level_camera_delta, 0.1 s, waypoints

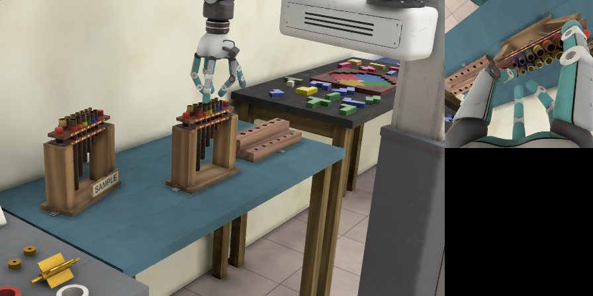R -1 383 1487, 0 100 0, -88 0 48, 24, tips 0 -19 146, 98 -32 140, 13 18 146, -11 15 146, -98 -32 140. Base. Camera 1223, 2 34 94, 100 -5 0

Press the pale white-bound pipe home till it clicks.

R479500511500501500524t500488501i514495490m506508501r492510501l487496490 B500500500
